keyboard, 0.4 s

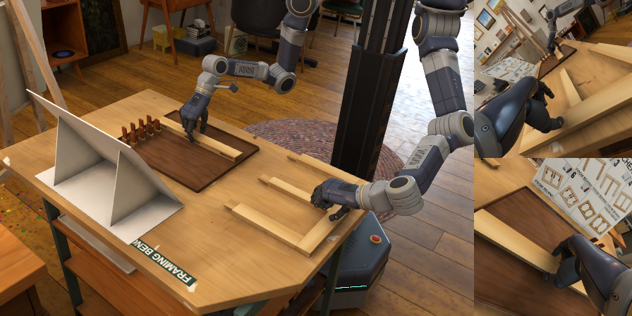R -109 755 1228, 0 100 0, -61 0 -79, 20, tips 15 22 124, 16 70 125, 6 44 68, -10 40 61, -21 39 55. L 249 734 854, -29 93 23, 73 37 -58, 30, tips 15 -16 124, 15 -77 125, 6 -44 74, -10 -40 66, -21 -39 60. Base. Camera 778, 2 56 83, 100 -3 0

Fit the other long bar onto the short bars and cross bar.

R> r8 x15 index 0 -1 0 middle 0 0 -2 ring 0 0 -2 little 0 1 -2 L> d4 r4 w2 k1 q1 j1 z17 thumb 1 8 -1 index 0 -8 0
